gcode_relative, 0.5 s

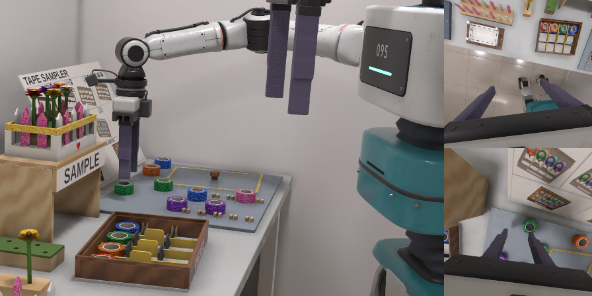R 538 -424 72, -1 0 -100, -23 -97 0, 57. L 345 187 336, 0 0 -100, 0 -100 0, 128. Camera 557 1064 458, -15 -97 -21, -99 14 6

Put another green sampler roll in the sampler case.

T1 G91 G1 X6.3 Y-34.0 Z-7.0
